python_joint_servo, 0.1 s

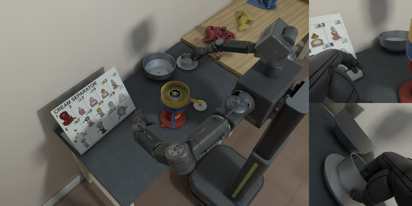R joints 40 44 -57 56 140 -37 -101, 611 -271 812, 37 28 -89, 52 73 45, 8, tips 13 28 104, 18 47 106, 4 49 105, -10 53 102, -23 61 92. L joints 94 91 -125 101 -20 27 130, 443 360 941, 4 -60 -80, -97 17 -17, 64, tips 13 -1 104, 19 -78 105, 5 -78 105, -8 -34 56, -18 -32 50. Torso joints 762. Base. Camera -141 894 2117, 42 -43 -80, -72 -70 0
right.servo_j([0.704, 0.763, -0.990, 0.974, 2.443, -0.640, -1.766])
right.gripper.move(0.008)
right.move_thumb(0.013, 0.028, 0.104)
right.move_index(0.018, 0.047, 0.106)
right.move_middle(0.004, 0.049, 0.105)
right.move_ring(-0.010, 0.053, 0.102)
right.move_little(-0.023, 0.061, 0.092)
left.servo_j([1.648, 1.583, -2.179, 1.769, -0.342, 0.464, 2.263])
left.gripper.move(0.064)
left.move_thumb(0.013, -0.001, 0.104)
left.move_index(0.019, -0.078, 0.105)
left.move_middle(0.005, -0.078, 0.105)
left.move_ring(-0.008, -0.034, 0.056)
left.move_little(-0.018, -0.032, 0.050)
torso.move(0.762)
base.move(0.000, 0.000, 0.000)

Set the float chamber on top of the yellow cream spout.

right.servo_j([0.704, 0.763, -0.989, 0.973, 2.444, -0.641, -1.766])
right.gripper.move(0.000)
right.move_thumb(0.013, 0.032, 0.104)
right.move_index(0.018, 0.043, 0.106)
right.move_middle(0.004, 0.044, 0.105)
left.move_thumb(0.012, -0.001, 0.104)
left.move_index(0.020, -0.078, 0.105)
left.move_ring(-0.008, -0.034, 0.055)
